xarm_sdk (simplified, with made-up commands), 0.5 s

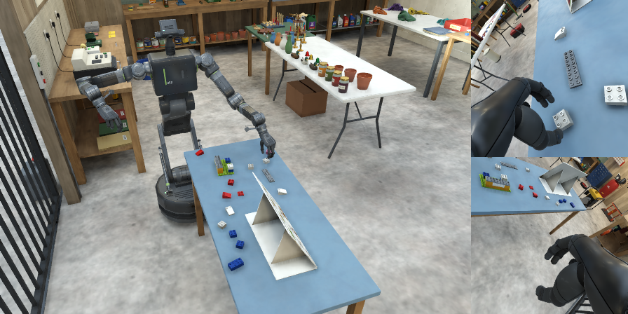R 421 -420 312, 0 0 -100, 82 58 0, 48, tips 14 15 124, 24 78 125, 6 78 125, -10 40 66, -22 39 60. L 616 419 60, 0 -1 -100, -96 -30 1, 47, tips 14 -15 124, 24 -77 125, 6 -77 125, -10 -41 66, -21 -40 59. Base. Camera 2273 -310 1260, -79 25 -56, 32 95 -3
right.set_servo_cartesian([420.9, -419.7, 311.9, -180.0, 0.0, 125.3])
right.set_gripper_position(422)
right.move_thumb(14.5, 15.4, 124.3)
right.move_index(23.9, 78.2, 125.1)
right.move_middle(6.3, 77.8, 125.0)
right.move_ring(-10.0, 39.9, 66.0)
right.move_little(-21.5, 38.6, 59.8)
left.set_servo_cartesian([615.7, 419.3, 60.4, 179.6, -0.4, -72.8])
left.set_gripper_position(418)
left.move_thumb(14.5, -15.2, 124.0)
left.move_index(24.0, -77.4, 124.9)
left.move_middle(6.4, -77.4, 125.3)
left.move_ring(-9.7, -40.5, 65.6)
left.move_little(-21.4, -39.5, 59.2)
base.move(0.0, 0.0, 0.0)

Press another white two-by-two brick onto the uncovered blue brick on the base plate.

right.set_servo_cartesian([420.4, -420.1, 311.9, -180.0, 0.0, 125.3])
right.set_gripper_position(426)
right.move_thumb(14.6, 15.6, 124.3)
right.move_index(23.9, 77.6, 125.1)
right.move_middle(6.2, 77.5, 124.9)
right.move_ring(-10.0, 39.8, 66.0)
right.move_little(-21.3, 38.6, 59.8)
left.set_servo_cartesian([616.3, 421.2, 44.9, 180.0, -0.1, -70.8])
left.set_gripper_position(416)
left.move_thumb(14.6, -14.8, 124.0)
left.move_ring(-9.8, -40.5, 65.1)
left.move_little(-21.2, -39.5, 58.9)
